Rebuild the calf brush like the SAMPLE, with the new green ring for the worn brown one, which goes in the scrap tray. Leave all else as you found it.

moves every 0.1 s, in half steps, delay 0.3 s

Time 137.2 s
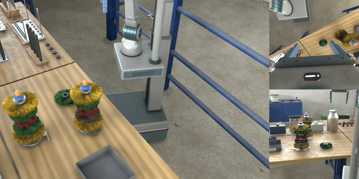C541 R470658599499600499520499402110e504644667

hold
B500500503
B500500509
B500500519
B500500530
B500500540
R503500499 B500500548
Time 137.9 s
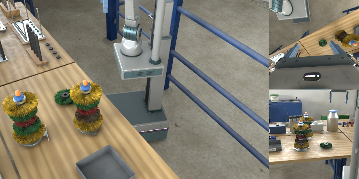C541 R471658598499600499522499402110e504644667

B500500555
B500500562
B500500568
B500500574
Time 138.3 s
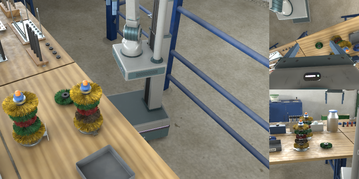C541 R482658592500600499533499406110e506644664

B500500578
B500500582
B500500584
B500500586
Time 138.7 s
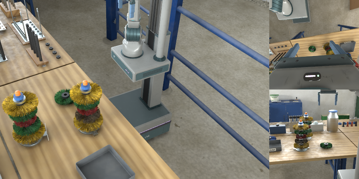C541 R502658585500600499551499414110e510644661

B500500585
B500500584
B500500581
B500500578
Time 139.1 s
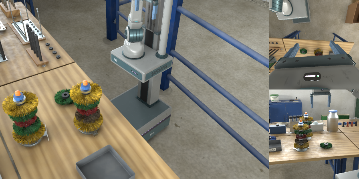C541 R527658583500600499571499429110e517644658

B500500573
B500500567
B500500560
B500500552
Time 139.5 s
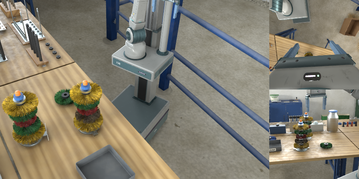C541 R550658586500600499585499448110e523644657

B500500544
B500500536
R498500499 B500500527
B500500517
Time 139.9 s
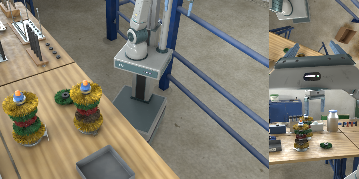C541 R567658592500600499593499463110e528644657

B501500507
R498500499 B506500501
B518500499
B533500499
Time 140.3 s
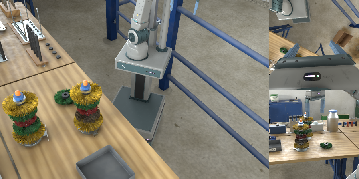C541 R573658595500600499595499470110e531644658

B546500500
B555500500
B561500500
B563500500
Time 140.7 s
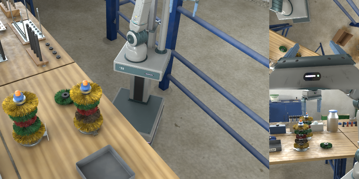C541 R570658586500600499595499470110e529644651

B561500501
B554500501
B545500501
B533500500
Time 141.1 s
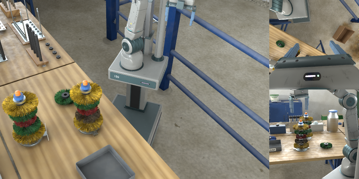C541 R563658561500600499595499470110e521644628

B519500500
hold
hold
hold
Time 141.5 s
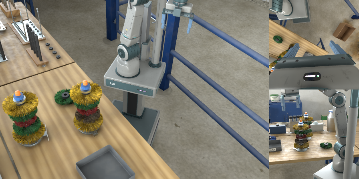C541 R557658544500600499595499470110e515644609

hold
hold
hold
R473508491500500500460
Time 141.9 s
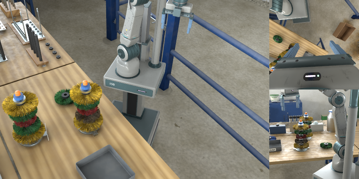C541 R557658544500600499595499470110e515644607

R446516480500500500460
R419522471500500500463
R408526465
R405530464
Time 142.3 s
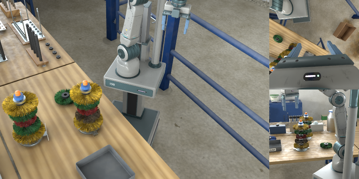C541 R554659543500600499595500470077e514644608

R405530464
R405530464500500500500
R403530463
R403528461
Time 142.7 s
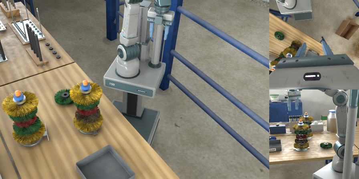C541 R535665536500600499595500470055e509643611

R403528463
R405530462500500500500
R405532464
R405532464
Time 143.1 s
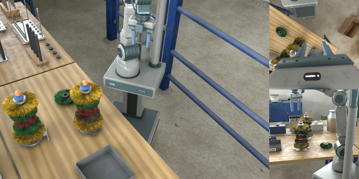C541 R515671528501600499595499470055e506643611

R405532464
R405532464
R405534462
R405536464
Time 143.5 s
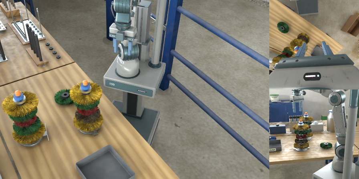C541 R494678521501600500595499470055e506644605

R405536464
R406538464
R408536465e484524434
R422532469
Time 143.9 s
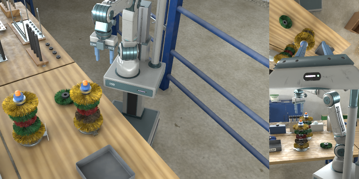C541 R474685513500600500595500470055e504646595

R442524476
R468514489
R489504496
hold
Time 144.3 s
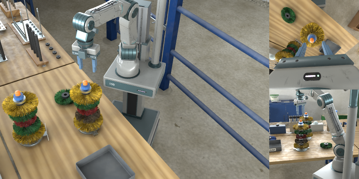C541 R457692506500600500595500470055e500651582

hold
hold
hold
R502526501500500500491
